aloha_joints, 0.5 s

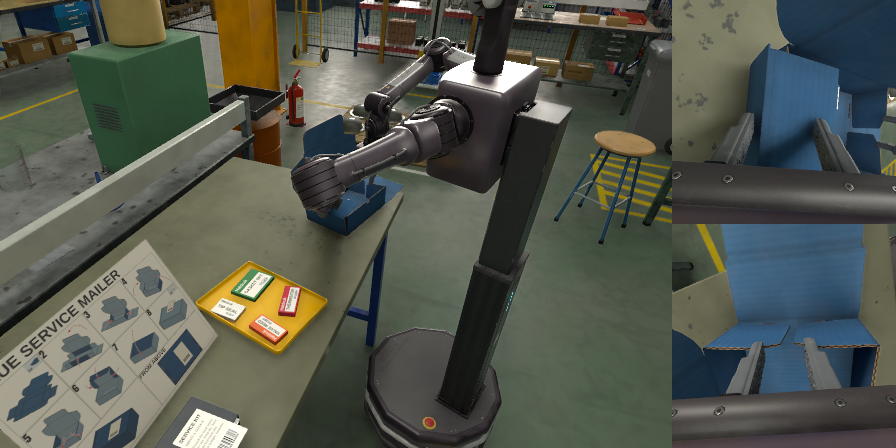R joints 94 29 -117 106 -62 -11 74, 444 -105 945, 13 0 -99, -99 -2 -13, 38. L joints 68 70 -106 121 -17 -16 -51, 439 138 947, 44 -51 -74, 3 -82 57, 58. Torso joints 840. Base. Camera -308 1118 1742, 48 -66 -58, -80 -60 3
[1.178, 1.216, -1.851, 2.103, -0.289, -0.275, -0.887, 0.53, 1.642, 0.513, -2.050, 1.854, -1.086, -0.191, 1.285, 0.35, 0.840, 0.000, 0.000, 0.000]

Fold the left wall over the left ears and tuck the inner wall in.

[1.309, 0.805, -1.826, 2.049, -0.911, -0.712, -0.480, 0.48, 1.628, 0.507, -2.059, 1.836, -1.078, -0.185, 1.271, 0.36, 0.839, 0.000, 0.000, 0.000]
